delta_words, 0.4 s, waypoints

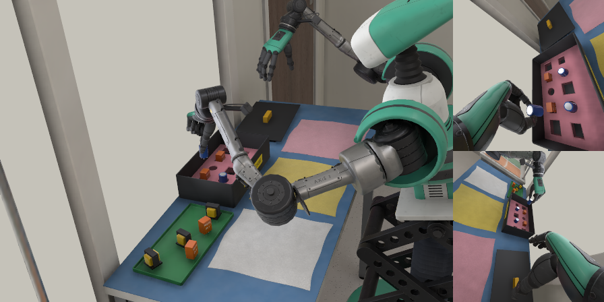R 129 627 1628, 0 100 0, -74 0 -68, 96, tips 15 -12 123, 21 106 124, 4 106 125, -13 107 122, -28 104 102. L -127 706 1297, -26 96 -3, 8 -1 -100, 11, tips 15 -28 124, 15 -62 125, 7 -45 63, -10 -43 56, -22 -42 51. Base. Camera 849, -4 49 87, 100 8 0

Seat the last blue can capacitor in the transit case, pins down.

R right 0 tipaway 0 L right 20 down 22 away 63 cw 6 close 11t501486496i502513496m500500500r500500500l500500501 B500500500
